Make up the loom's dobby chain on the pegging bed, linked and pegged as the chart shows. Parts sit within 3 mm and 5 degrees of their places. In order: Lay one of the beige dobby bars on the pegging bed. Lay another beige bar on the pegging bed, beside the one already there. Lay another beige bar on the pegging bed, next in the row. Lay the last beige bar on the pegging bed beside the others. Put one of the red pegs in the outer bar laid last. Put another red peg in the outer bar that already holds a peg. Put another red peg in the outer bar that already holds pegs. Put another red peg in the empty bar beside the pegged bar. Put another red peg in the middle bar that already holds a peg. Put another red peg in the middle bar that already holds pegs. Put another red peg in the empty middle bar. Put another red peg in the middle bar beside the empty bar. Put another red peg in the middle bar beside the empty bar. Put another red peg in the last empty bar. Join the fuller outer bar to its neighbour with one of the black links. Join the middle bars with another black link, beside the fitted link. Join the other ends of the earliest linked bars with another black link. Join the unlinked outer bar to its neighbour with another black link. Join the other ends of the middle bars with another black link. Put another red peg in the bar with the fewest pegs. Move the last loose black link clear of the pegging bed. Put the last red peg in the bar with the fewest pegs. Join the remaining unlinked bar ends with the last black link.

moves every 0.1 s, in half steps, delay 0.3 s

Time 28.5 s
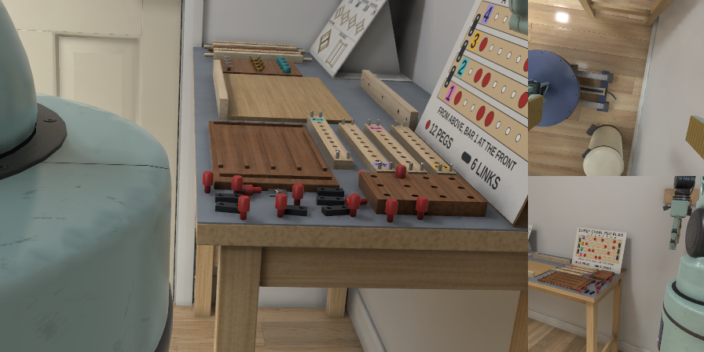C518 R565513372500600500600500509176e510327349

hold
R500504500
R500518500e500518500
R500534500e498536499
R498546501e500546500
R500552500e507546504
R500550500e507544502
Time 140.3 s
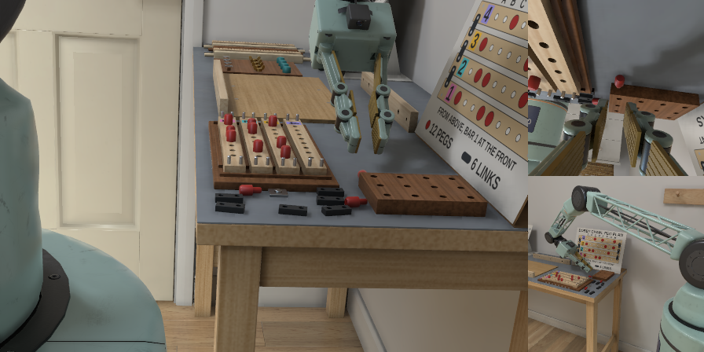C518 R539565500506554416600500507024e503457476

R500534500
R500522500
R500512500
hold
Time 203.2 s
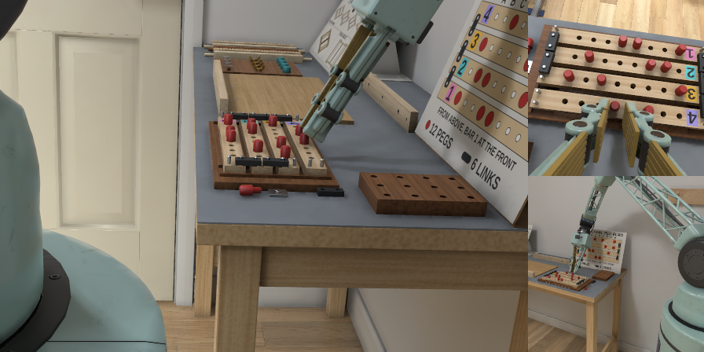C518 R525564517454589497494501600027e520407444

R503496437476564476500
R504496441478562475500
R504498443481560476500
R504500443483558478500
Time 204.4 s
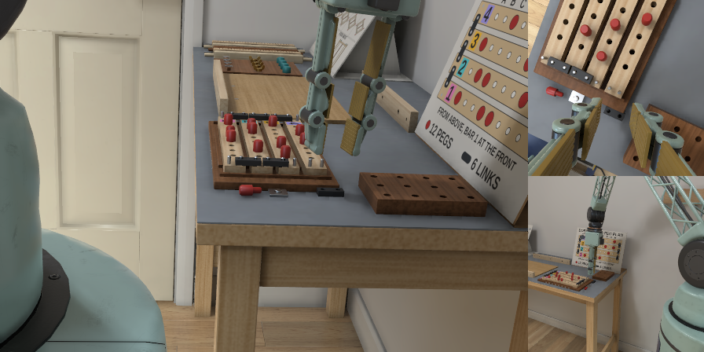C518 R527562482494600501596506527041e503378424

hold
hold
R502526499
R501550498
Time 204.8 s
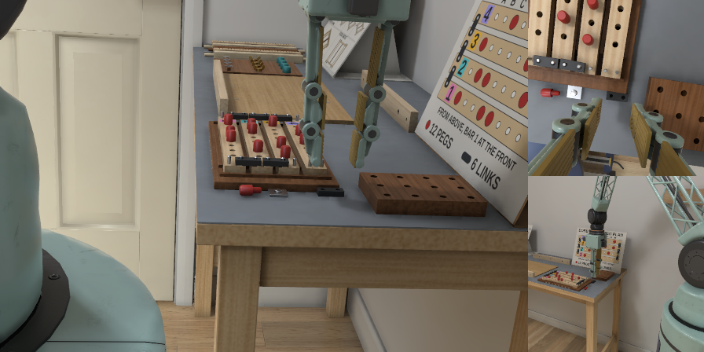C518 R527563477499600501600501510041e501377423

R501554498
R499534498
R500520500
R500512500
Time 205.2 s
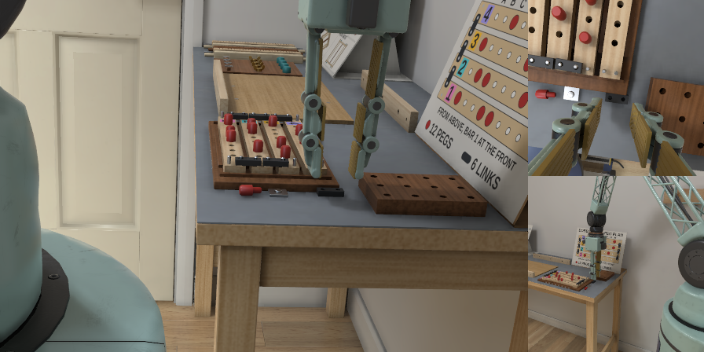C518 R527571477499600499599501510041e504382429

hold
hold
hold
R500500500500500500460
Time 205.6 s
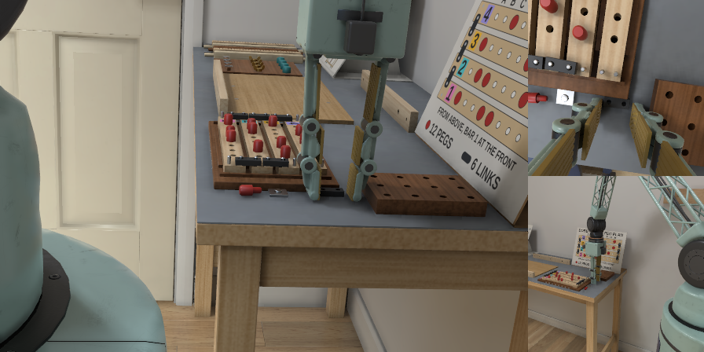C518 R527575477499600500599501510041e505384430

hold
hold
hold
hold
hold
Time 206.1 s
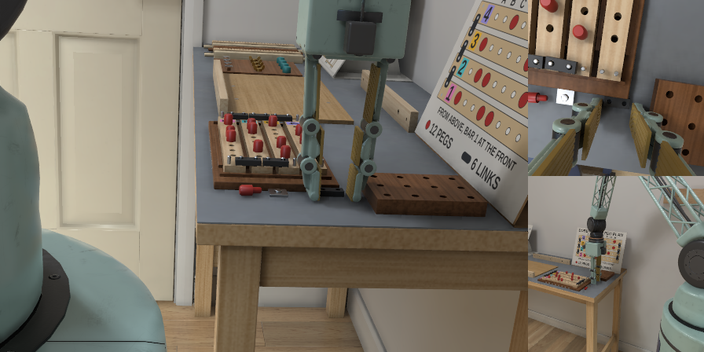C518 R527574477500600500599501510034e505384430

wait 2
R501488502
R499474502
R498462501
R499460498
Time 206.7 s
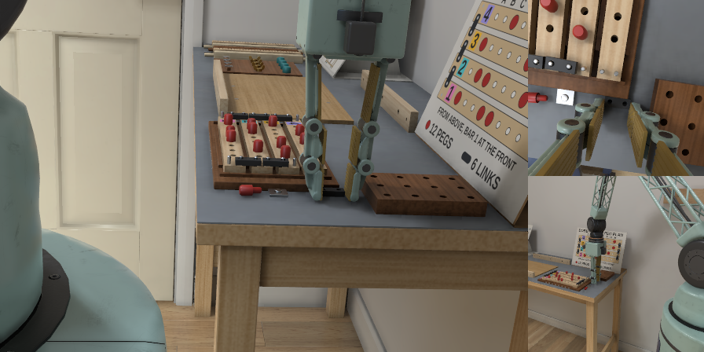C518 R527574477499600499599501510034e504383430

R502472485
R502488472500500500500
R505500465
R503506466
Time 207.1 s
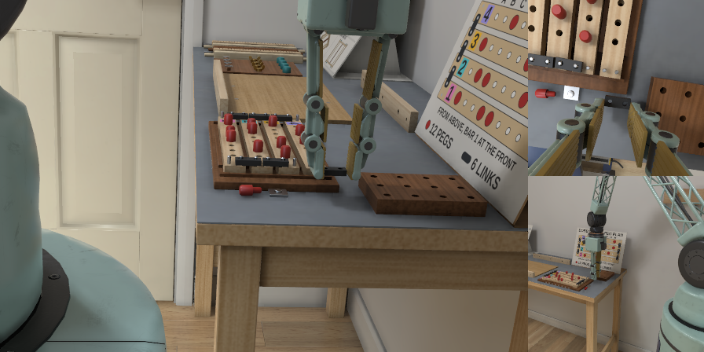C518 R527566475500600500599500510034e502378425

R503524480
R500538494
R500536500
R500524500
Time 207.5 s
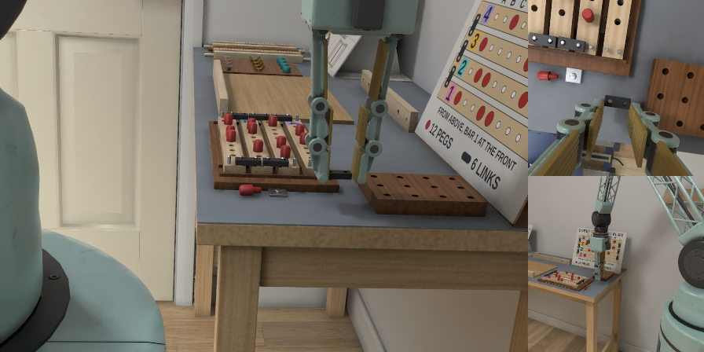C518 R528568469500600501599500510034e504377423

R500514500
R500508500
hold
hold
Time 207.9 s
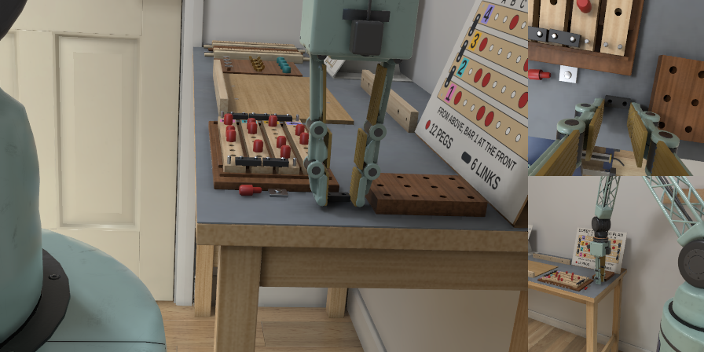C518 R528574469500600500599500510034e506382427

R500500500500500500510
R500500500500500500507
hold
hold
hold
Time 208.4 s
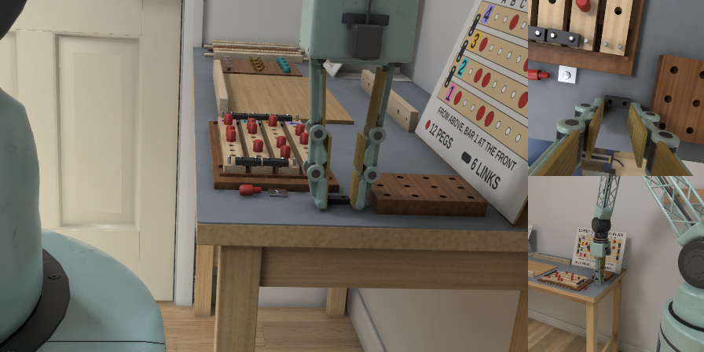C518 R528574469500600500599500510038e506382427

hold
R500490500
R500476500
R500462500
R496458501500500500492
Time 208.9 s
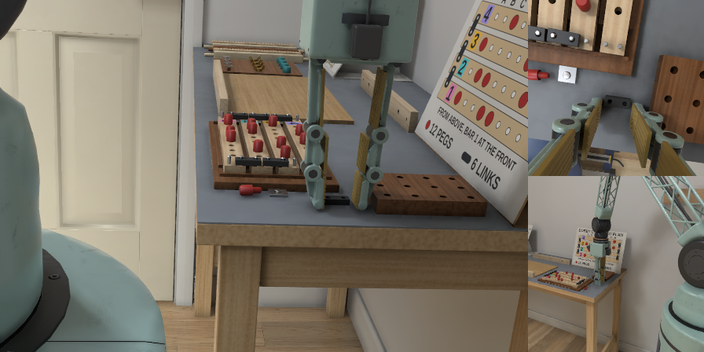C518 R528574469500600500599500510041e506381427

R478462502500498500500
R460470507500496500500
R441482513498494501500
R429494514498492501500
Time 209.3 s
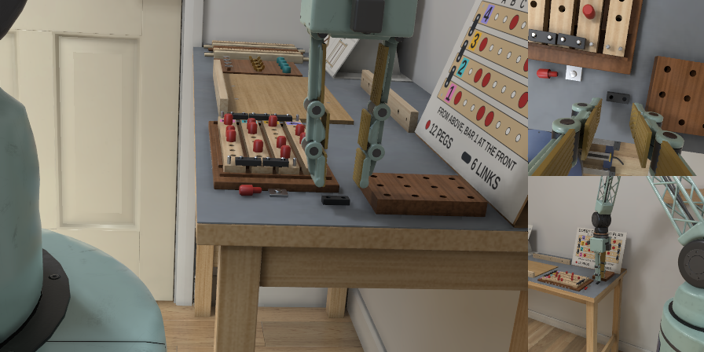C518 R526565469500600501599500511040e502375421

R421502514498492501500
R425500513501492502500
R437500512501494502500
R451500510501496502500
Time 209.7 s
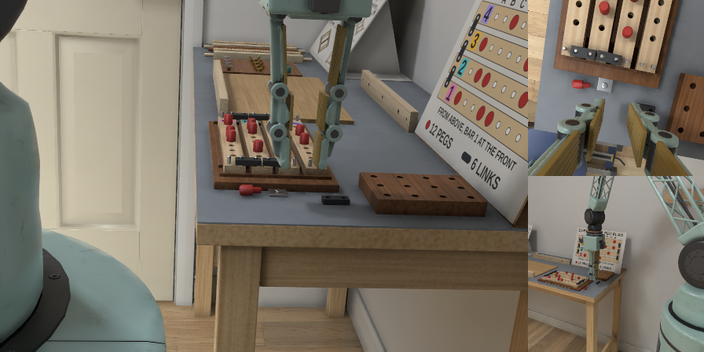C518 R511563472501600500599499516033e491373423

R473500506
hold
hold
hold
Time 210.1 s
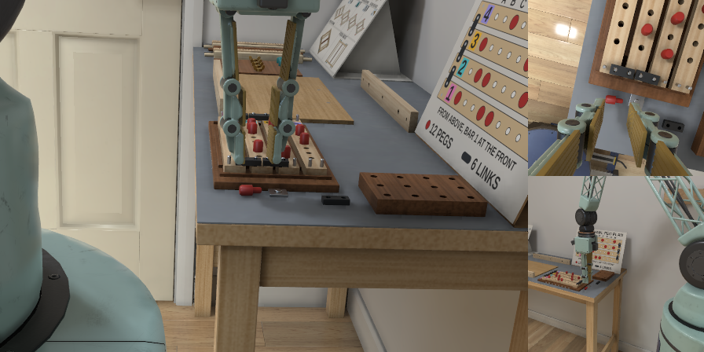C518 R500563474502600500598498519033e484372425

hold
hold
R500524500
R501548498500502500500
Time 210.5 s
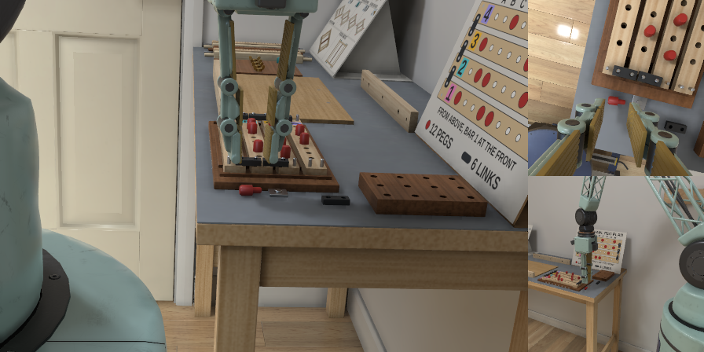C518 R500563474500600500598500519033e485372425

R502552499
R499536498
R500520500
R500510500
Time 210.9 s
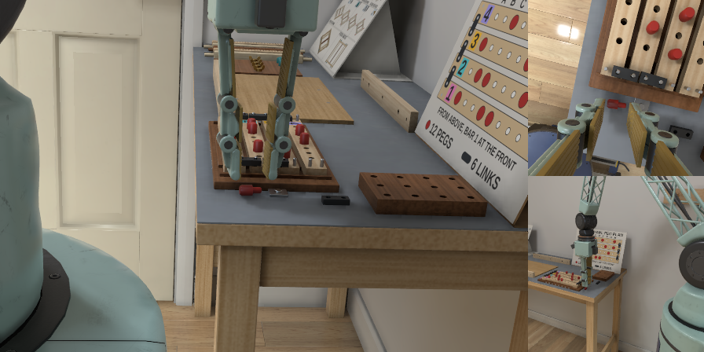C518 R501571474500600500598500518033e487378430

hold
R500500500
hold
hold
